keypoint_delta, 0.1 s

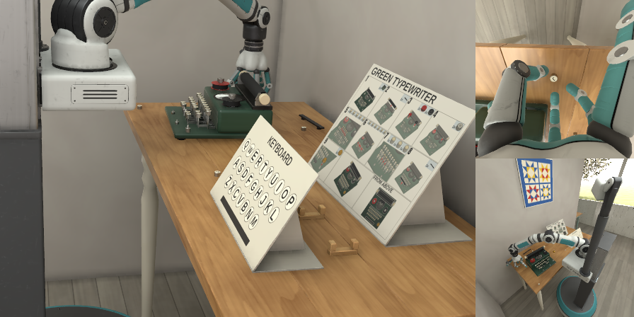R 75 548 2186, 0 100 0, 80 0 -60, 44, tips 0 -30 147, 113 -36 129, 17 24 147, -18 25 147, -112 -36 130. Base. Camera 580, 2 33 94, 100 -7 0

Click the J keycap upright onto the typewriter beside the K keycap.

R500504500500499499500499500t500501500i499500500m500500500r500500500l499500500
